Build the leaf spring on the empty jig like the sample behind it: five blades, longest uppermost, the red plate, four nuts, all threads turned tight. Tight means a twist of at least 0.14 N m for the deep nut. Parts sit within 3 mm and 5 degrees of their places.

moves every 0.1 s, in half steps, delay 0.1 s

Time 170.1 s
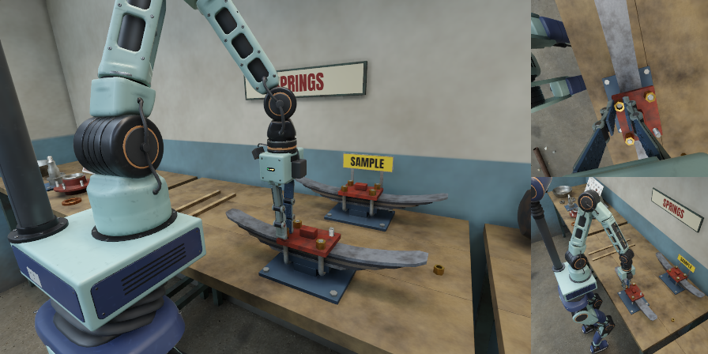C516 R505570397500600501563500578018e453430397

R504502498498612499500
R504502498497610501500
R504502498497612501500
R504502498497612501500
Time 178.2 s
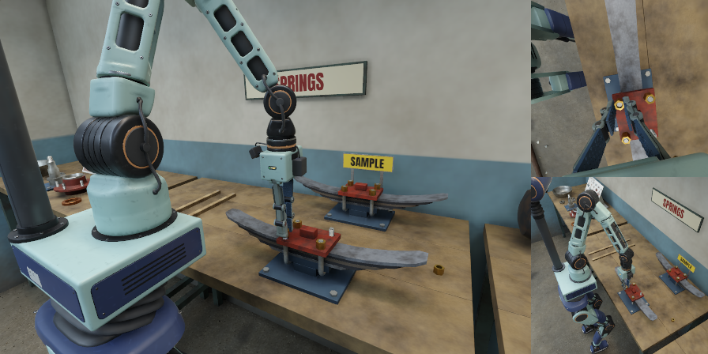C516 R505569396500600500556500583018e453429395

R500502500499612502500
R500502500500610500500
R500502500498608499500
R500502500498610499500e484520553
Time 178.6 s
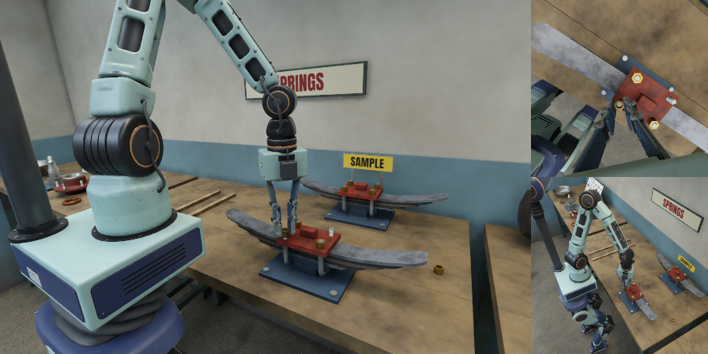C516 R505569396500600501599500514018e451431402

R500502500498610499500
R500502500498610499500
R500502500498610499500
R500502500497608501500
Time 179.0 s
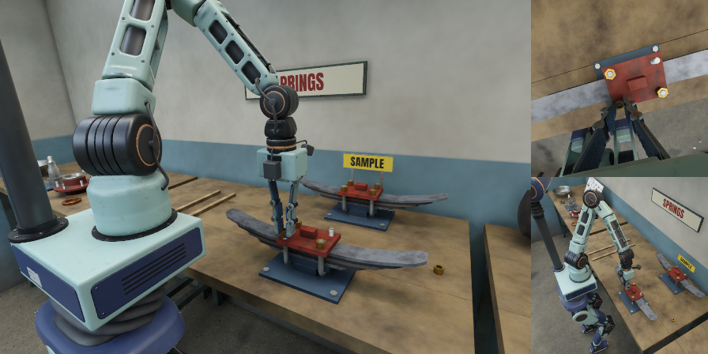C516 R505570396500600501576500435018e447436413

R500502500497608501500
R500500500498604499500
R500500500500562500500
R500500500500522500500
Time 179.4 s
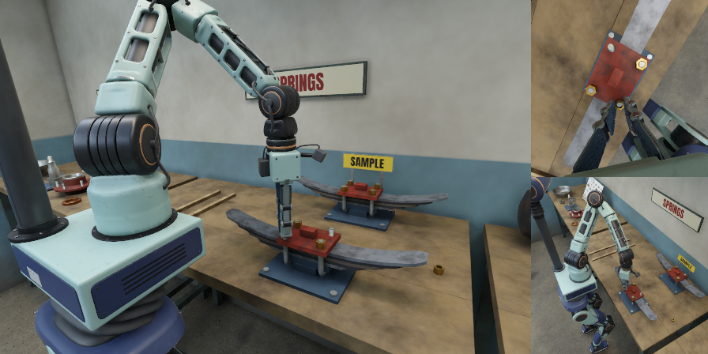C516 R505570397500600501510501401018e444443425

hold
hold
R500500500500498500512
hold
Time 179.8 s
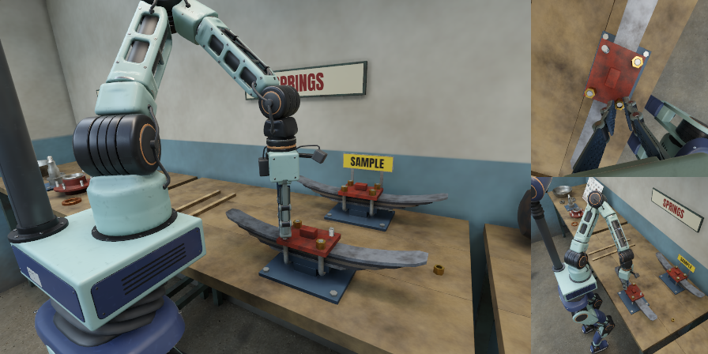C516 R505570397500600501506501400019e444445427

hold
hold
R500500500500492500500
R500500500500454500500
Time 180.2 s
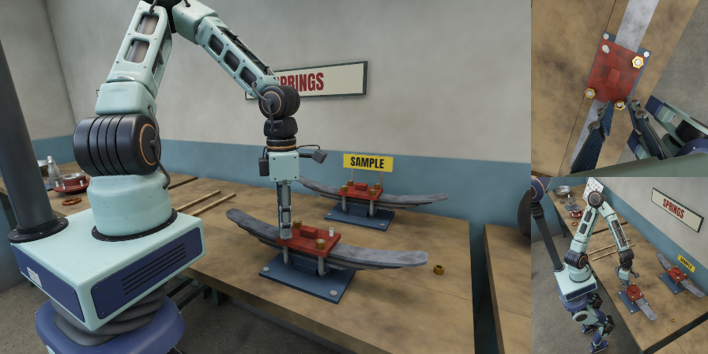C516 R505570397500600501508501400031e444444427

R500500500500412500500
R499500497500394500500
R500500500500392500500
R500500500500392500500
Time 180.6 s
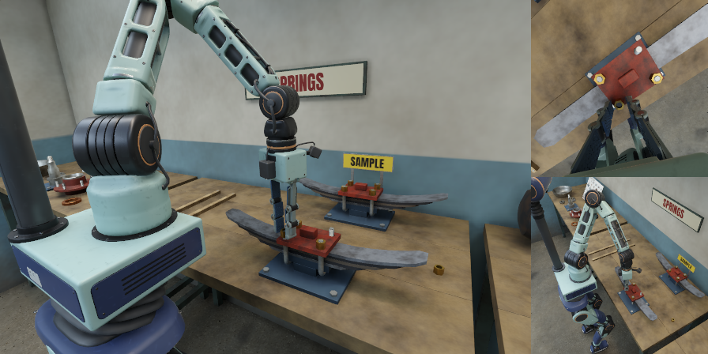C516 R505570396500600500567500425031e446439418

R500500500500392500500
R500500500500390500500
R500500500500390500500
R500500500499392502500
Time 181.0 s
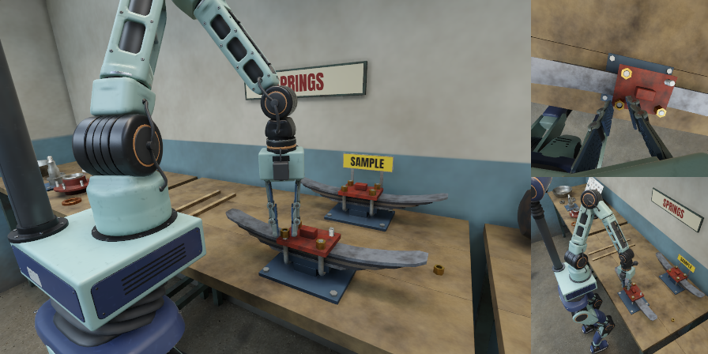C516 R505570396500600500599500489031e449433407

R500500500499390502500
R500500500502390501500
R498500499502390501500
R498500499502392501500
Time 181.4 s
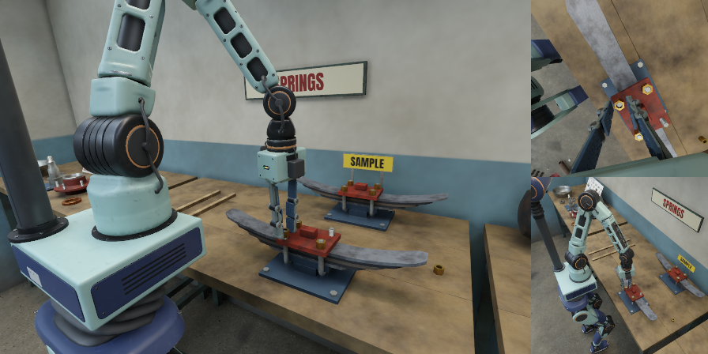C516 R505570396500600500568500574031e452430398

R500498500500390500500
R500500500500390500500
R499500502502392501500
R500500500502388501500
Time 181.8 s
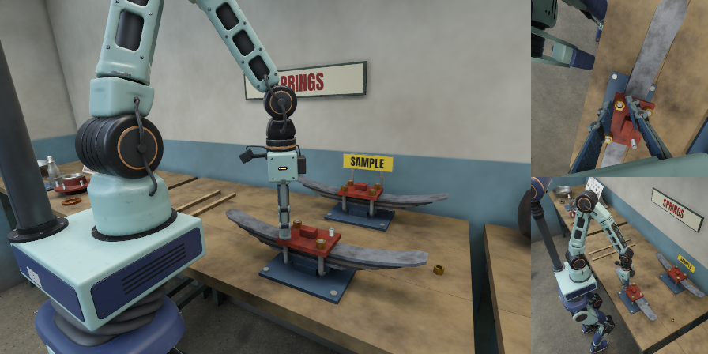C516 R505570396500600500490500599031e454428392

R501500498500392500500
R500500500500390500500
R500500500500390500500
R502500501500390500500
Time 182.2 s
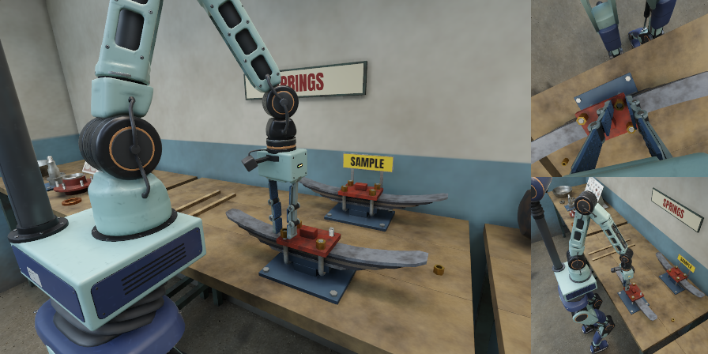C516 R505570396500600500419500559031e456428387

R500500500500392500500
R500500500502392501500e502500492
R500500500502390501500
R500500500500390500500
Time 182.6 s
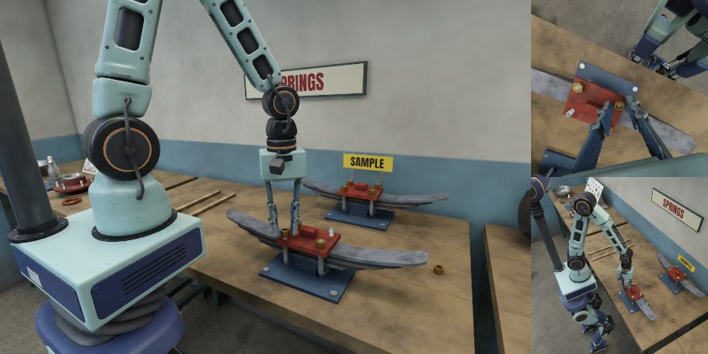C516 R505570396500600500402500480031e456428384

R500500500500390500500
R500500500500392500500
R500500500502390501500
R500500500502388501500
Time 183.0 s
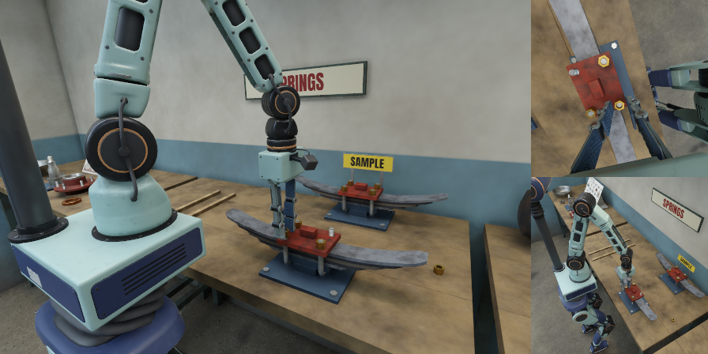C516 R505570396500600500450500414031e457428382

R500500500500400500500
R500500500500438500500
R500500500500478500500
hold
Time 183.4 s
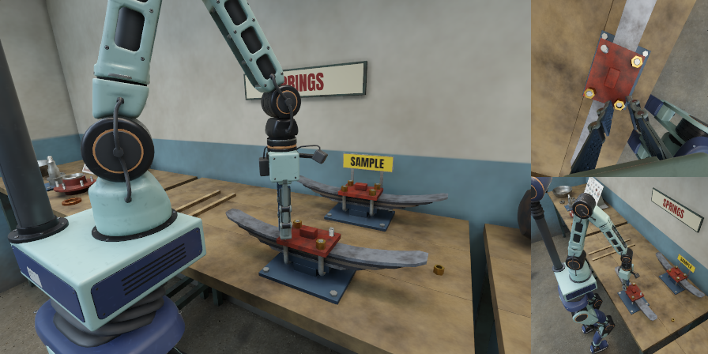C516 R505570396500600500506500400031e458428380

hold
R500500500500502500470
hold
hold
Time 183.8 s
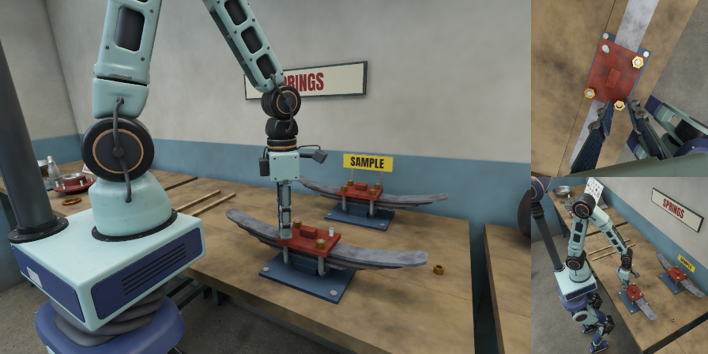C516 R505570396500600500507500400028e458428380

hold
hold
hold
R500500500500508500500
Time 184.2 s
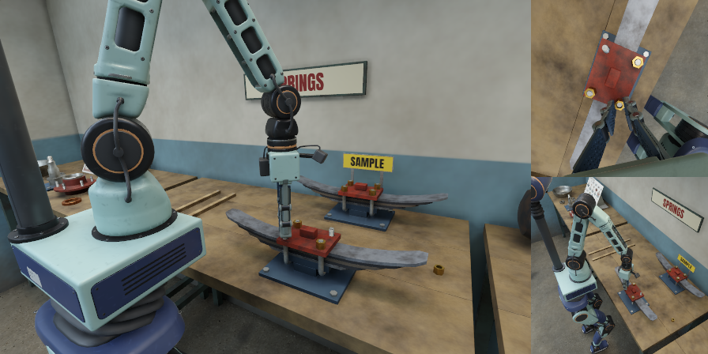C516 R505570396500600500507500400019e458428380

R500500500500546500500
R500500500500588500500
R500500500500606500500
R500500500500608500500
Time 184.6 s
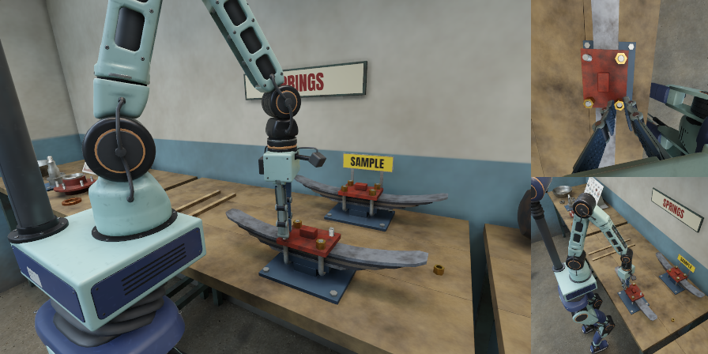C516 R505570396500600500463500407018e458428381

R500500500498610499500
R500500500498610499500
R500500500498610499500
R500500500500610500500
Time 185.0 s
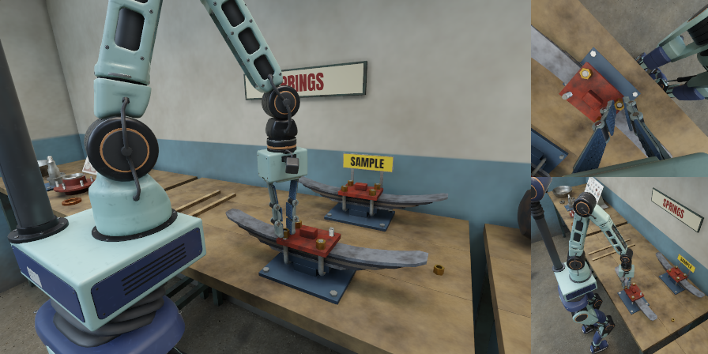C516 R505570396500600500406500466018e457428383

R500500500500610500500
R500500500498610499500e494502522
R500500500498610499500
R500500500500610500500
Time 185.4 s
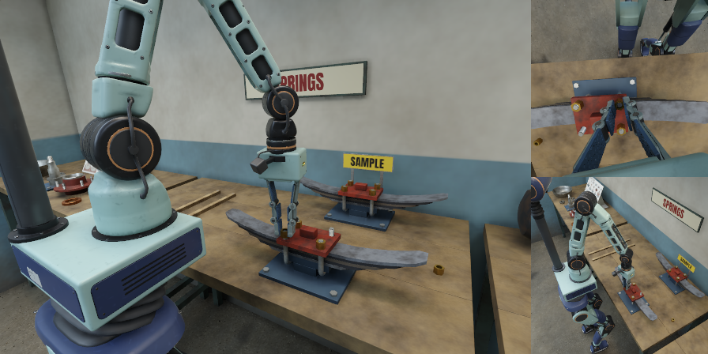C516 R505570396500600500412500547018e456428386

R500500500500608500500
R500500500499610502500
R500500500500612500500
R500500500498612499500
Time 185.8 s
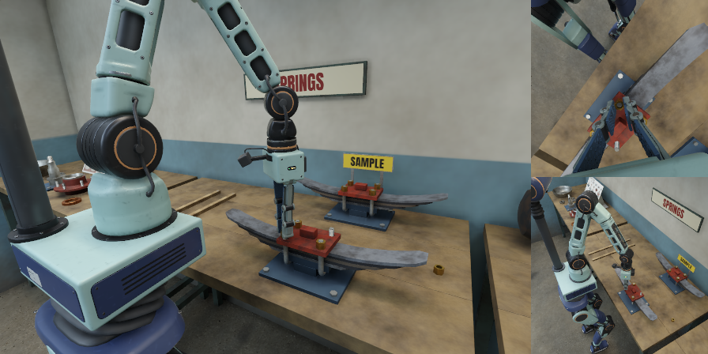C516 R505570396500600500476500597018e455428390

R500500500498610499500
R500500500500610500500e490508531
R500500500500610500500
R500500500497608501500
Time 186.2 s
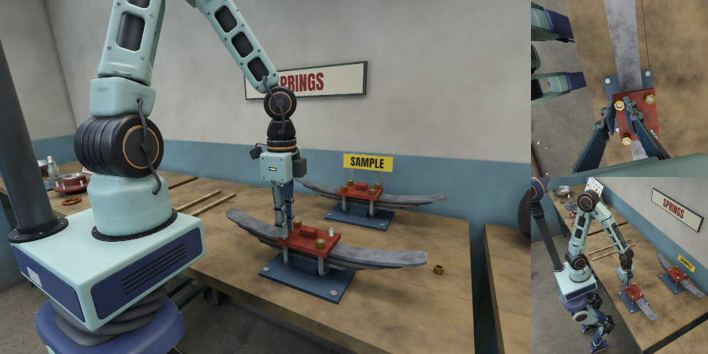C516 R505570396500600501548499588018e453429395

R500500500497610501500
R500500500498610499500
R500500500498610499500
R500500500498610499500
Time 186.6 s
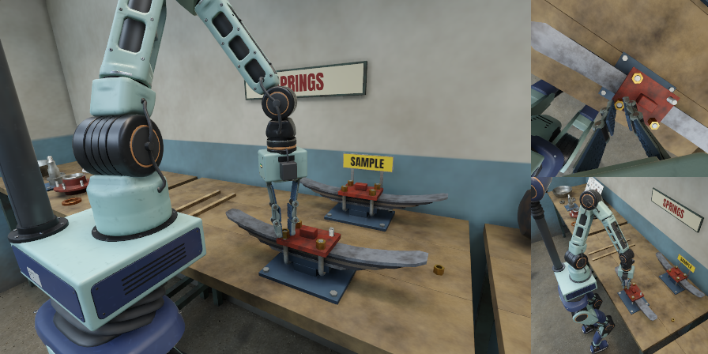C516 R505570396500600500599500514018e451431403

R500500500498610499500
R500500500500610500500
R500500500498612499500
R500500500497608501500
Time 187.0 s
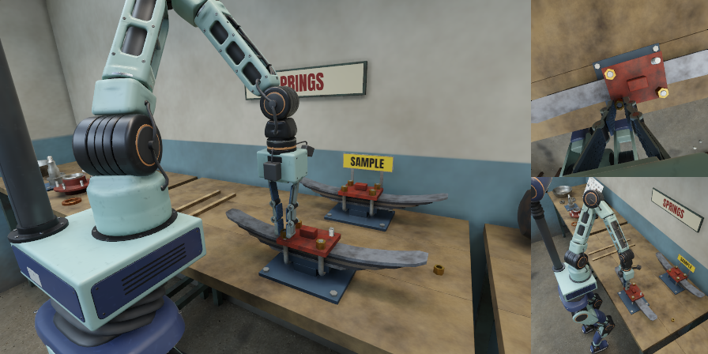C516 R505570396500600501576501435018e448436413

R500500500500608500500
R500500500498604499500
R500500500498564499500
R500500500500522500500
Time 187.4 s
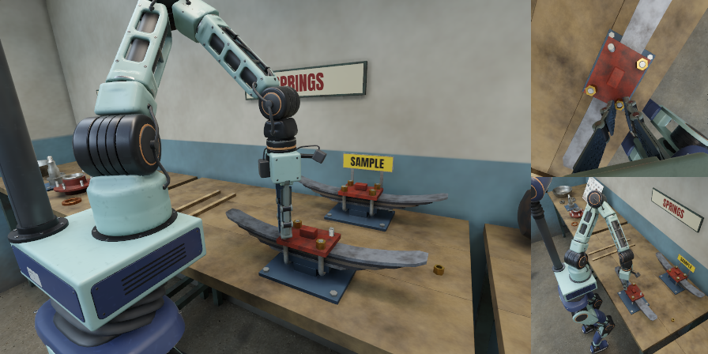C516 R505570397500600500511500401018e444443425

hold
hold
R500500500500500500512
hold
hold
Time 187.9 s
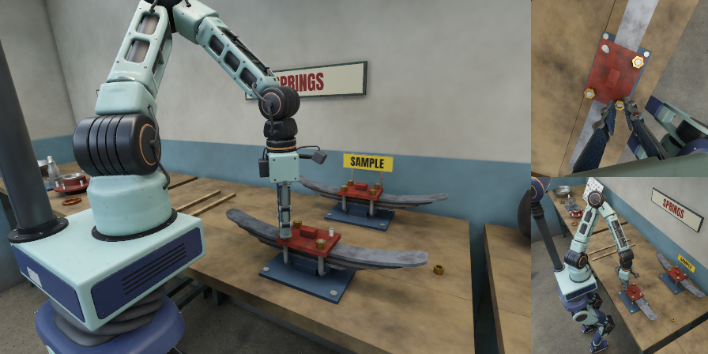C516 R505570397500600500506500400019e444444426

hold
R500500500500474500500
R498500499500430500500
R498500499500400500500
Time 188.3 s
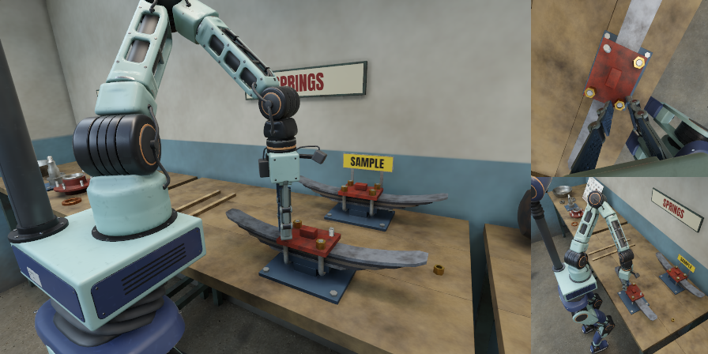C516 R505570397500600500514500401031e444443425

R500500500500390500500
R500500500499390502500
R500500500499390502500
R500498500502390501500
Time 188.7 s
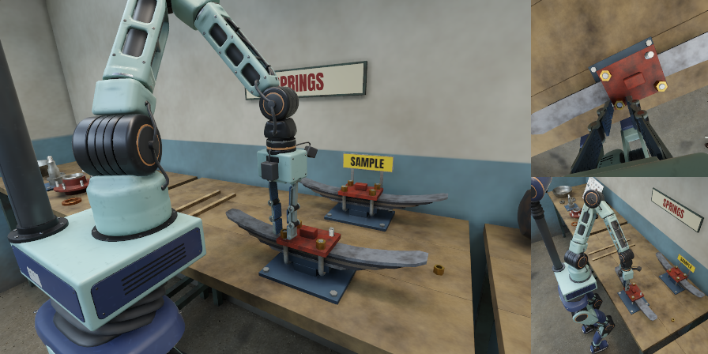C516 R505570396500600500580500440031e447436414

R500498500502392501500
R500500500500390500500
R500500500500392500500
R500500500502390501500
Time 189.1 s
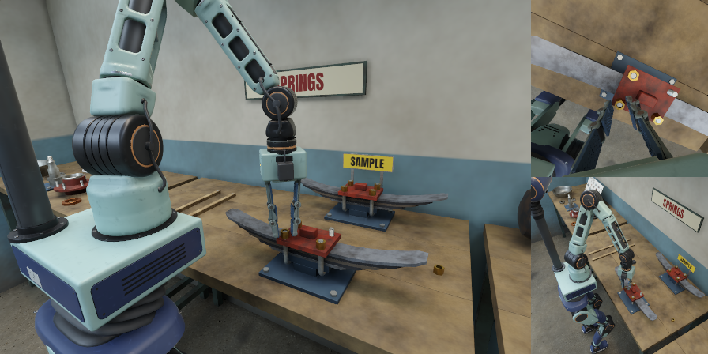C516 R505570396500600500599500510031e451432403

R501500498502390501500
R500500500500390500500
R499500502500392500500
R500500500502392501500
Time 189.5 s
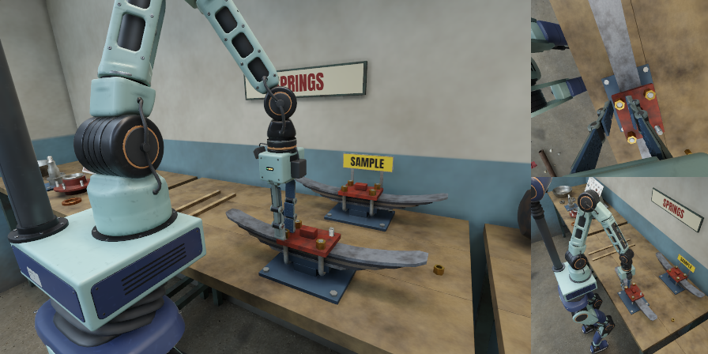C516 R505570396500600500550500587031e453429395

R500500500502392501500
R500500500500390500500
R498500499500388500500e505498489
R500500500500388500500
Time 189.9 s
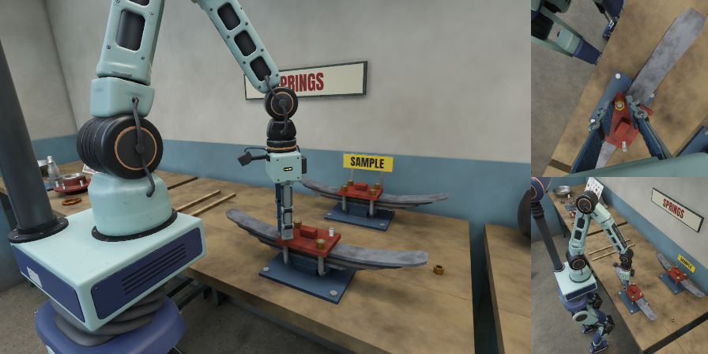C516 R505570396500600500481500598031e455428390

R500500500500390500500
R500500500502392501500
R500500500502392501500
R500500500500390500500
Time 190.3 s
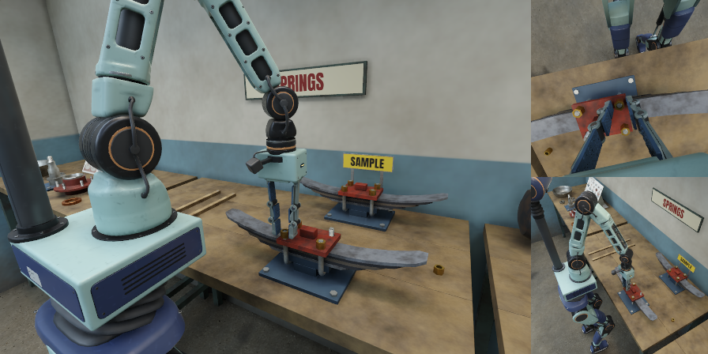C516 R505570396500600500409500541031e456428387

R500500500500390500500
R500500500500390500500
R500500500500390500500
R500500500502392501500
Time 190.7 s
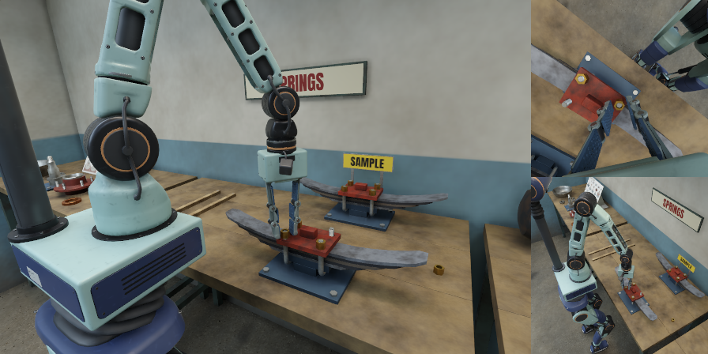C516 R505570396500600500409500459031e458428383

R500500500502390501500
R500498500500390500500
R500498500500392500500
R500500500502416501500
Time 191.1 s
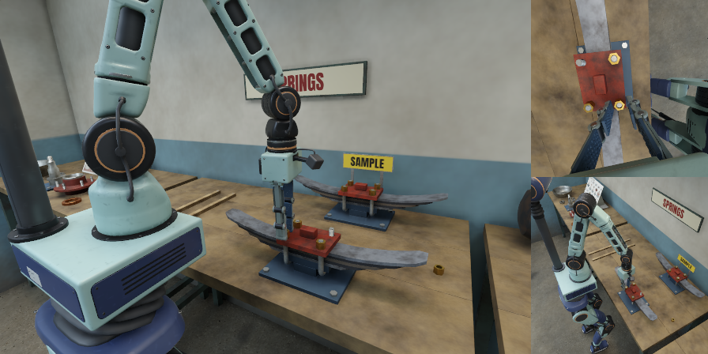C516 R505570396500600500468500405031e459427381

R500502500502460501500
R500500500
hold
R500500500500500500500
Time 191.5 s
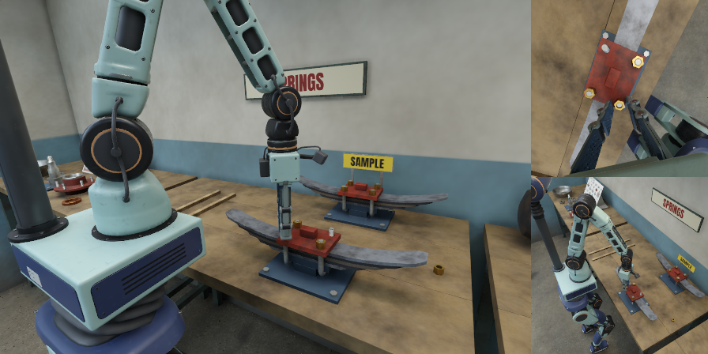C516 R505570396500600500507500400031e459427379

R500500500500500500470
hold
R500500500
hold
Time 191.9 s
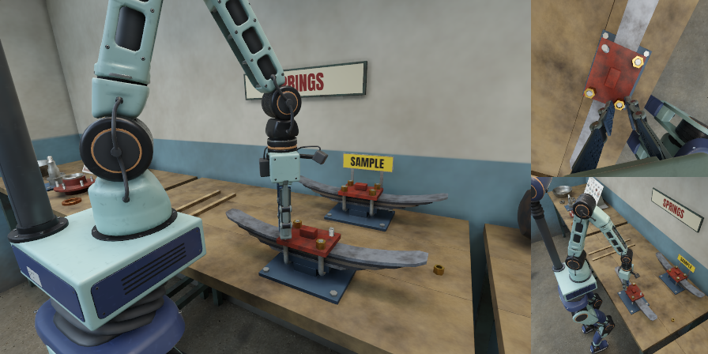C516 R505570396500600500507500400021e459427379

hold
hold
R500500500500524500500
R500500500498570499500
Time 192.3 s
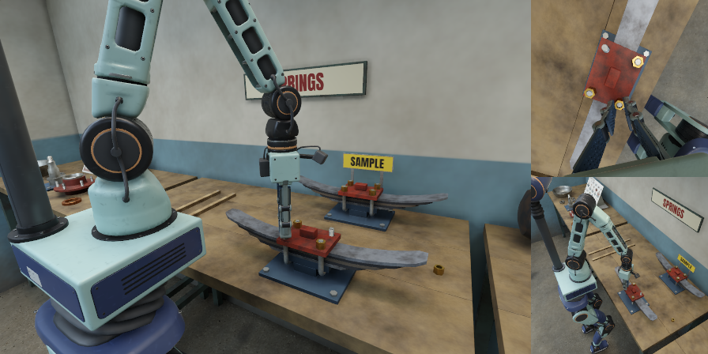C516 R505570396500600500507500400018e459427379

R500500500498600499500
R500500500498610499500
R500500500498608499500
R500500500500608500500e493502519
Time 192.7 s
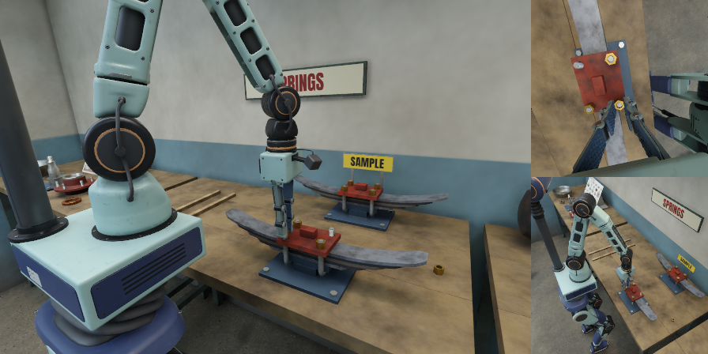C516 R505570396500600500444500417018e458427381

R500502500500612500500
R500502500497610501500
R500502500497610501500
R498502499498608499500
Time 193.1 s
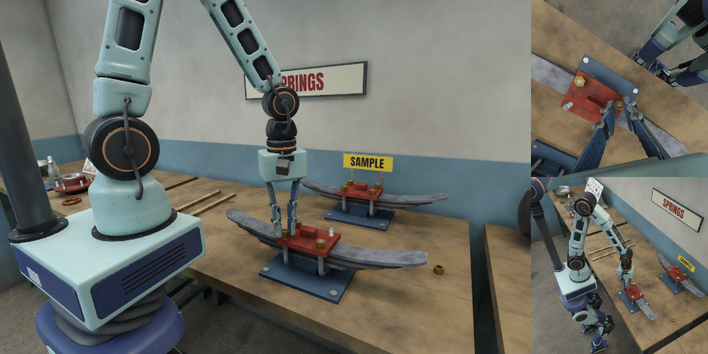C516 R505570396500600500401500487018e457428385

R498502499500608500500
R498502499500610500500
R498502499499610502500
R498502499499610502500
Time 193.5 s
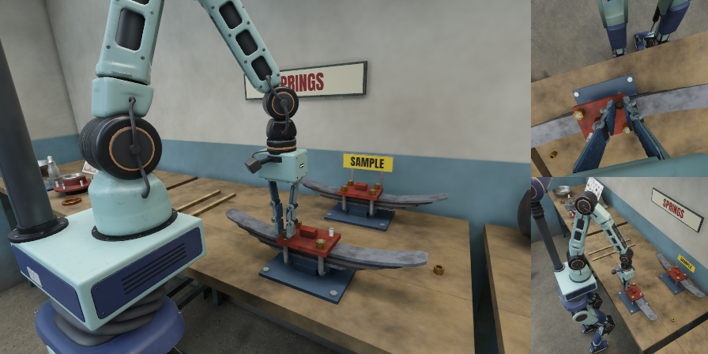C516 R505570396501600500423500564018e456428388

R498502499498610499500
R498502499498610499500
R498502499499610502500
R498502499499608502500
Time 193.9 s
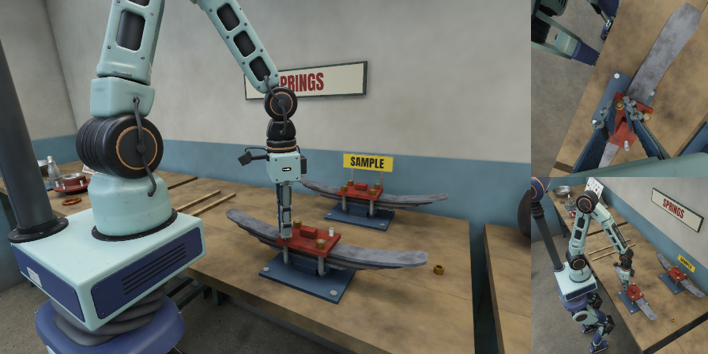C516 R505570396500600500497500600018e454429392

R498502499498610499500
R498502499498610499500e487510537
R498502499499610502500
R500502500499608502500
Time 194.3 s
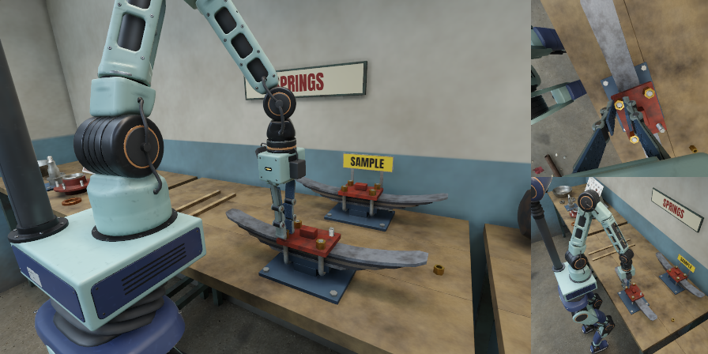C516 R505570396500600500572500569018e452430398

R500502500498610499500
R500502500498612499500
R500502500497610501500
R500502500497608501500
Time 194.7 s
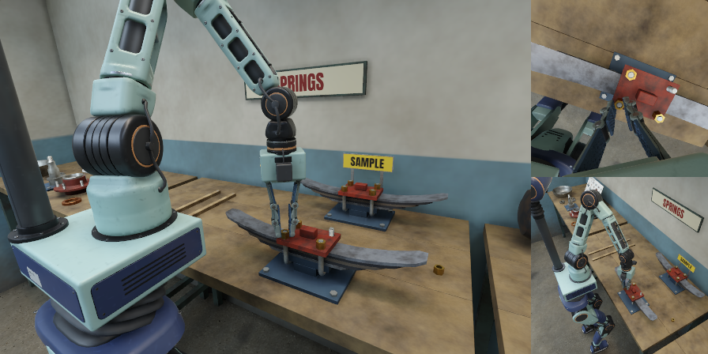C516 R505570396500600501600500503018e450433406

R500502500498610499500
R500502500498610499500
R500502500498610499500
R500502500498610499500
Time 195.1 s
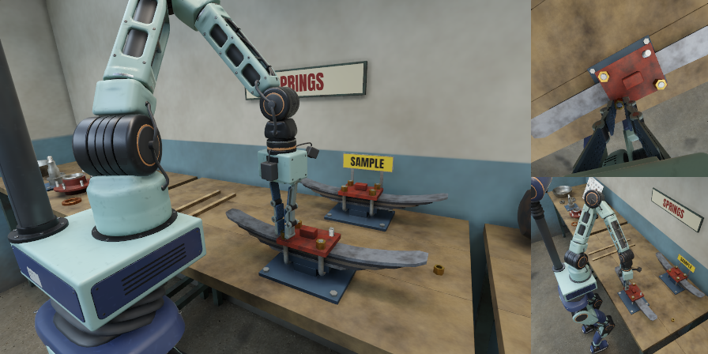C516 R505570396500600500562500422018e447438417

R500500500498586499500e486538553
R500500500500540500500
hold
hold
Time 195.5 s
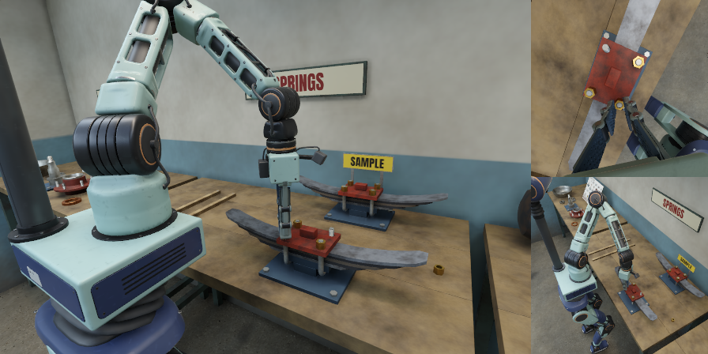C516 R505570397500600501507501400018e444445427

R500500500500500500512
hold
hold
hold
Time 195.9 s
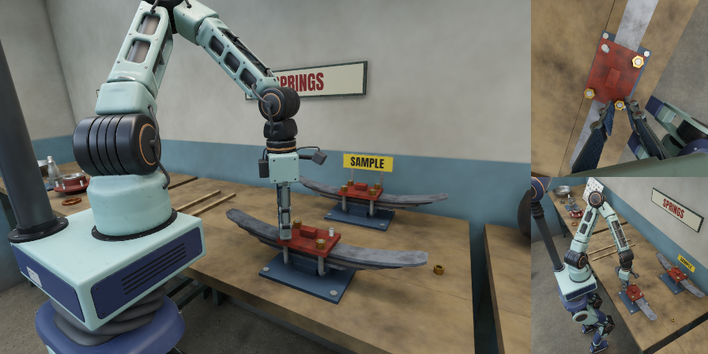C516 R505570397500600501506501400030e444445427

R501500498500492500500
R500500500500454500500
R500500500500412500500
R500500500500392500500
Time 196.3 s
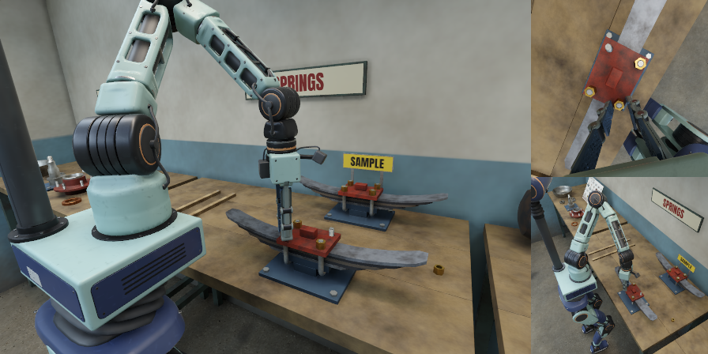C516 R505570396500600500521500402031e445443425

R500500500500390500500
R500500500500388500500
R500500500500388500500
R500500500500390500500
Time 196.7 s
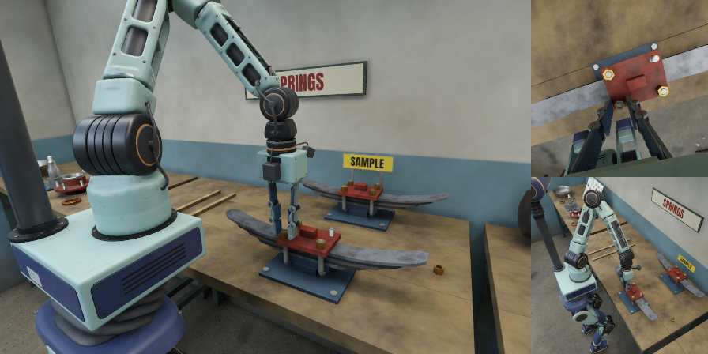C516 R505571396500600500586500449031e448436413

R500500500500392500500
R500500500500390500500
R500500500499392502500
R500500500501390503500
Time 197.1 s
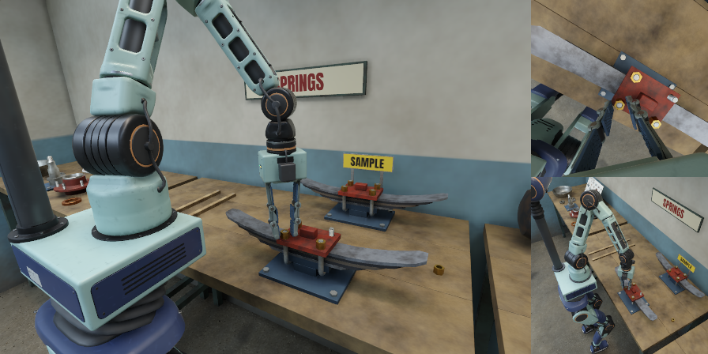C516 R505571396500600500598500520031e451431402

R500500500502390501500
R500498500502390501500
R498500499500392500500
R500500500500390500500
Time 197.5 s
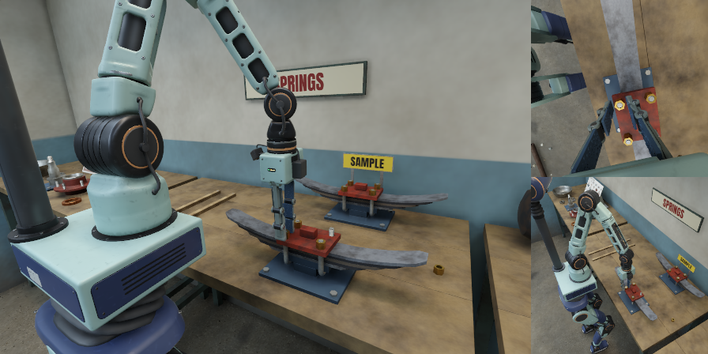C516 R505570396500600500541500591031e454429395

R500500500502392501500
R500500500502392501500
R500500500500390500500
R500500500500392500500
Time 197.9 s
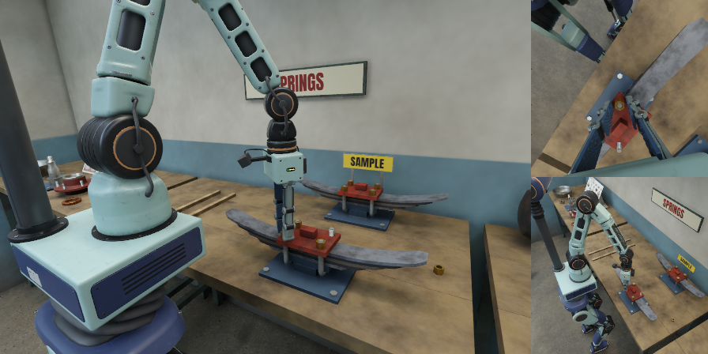C516 R505570396500600500460500591031e456428390

R500500500502390501500
R500500500502390501500
R500500500500388500500e501500491
R500500500500392500500
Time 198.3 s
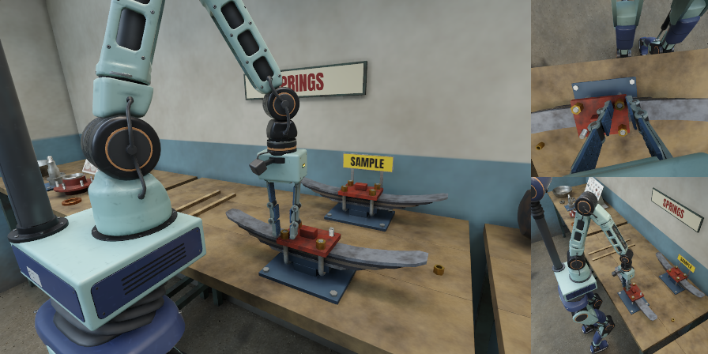C516 R505570396500600500405500531031e457428386

R499500502500390500500
R500500500502390501500
R500500500502390501500
R500500500500388500500
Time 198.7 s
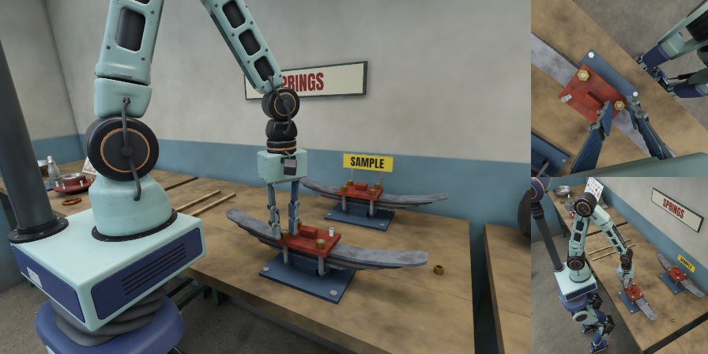C516 R505570396500600500413500451031e458428383

R500500500500392500500
R500500500502392501500
R500500500502400501500
R500500500501438498500
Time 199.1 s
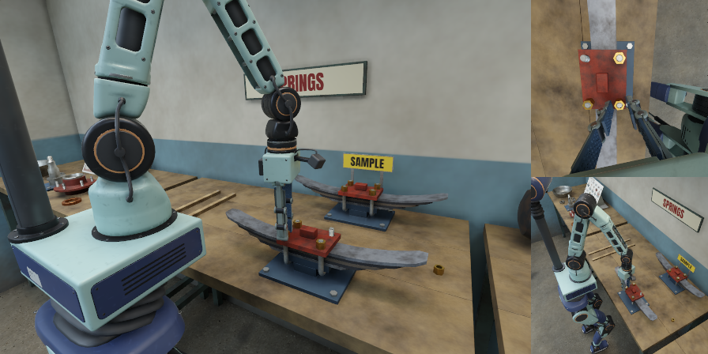C516 R505570396500600500479500402031e459428380

R500500500501478498500
hold
hold
R500500500500500500470
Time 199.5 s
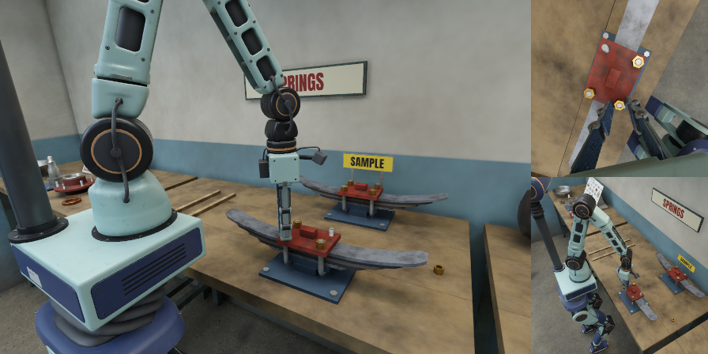C516 R505570396500600500507500400031e459428379

hold
hold
hold
hold
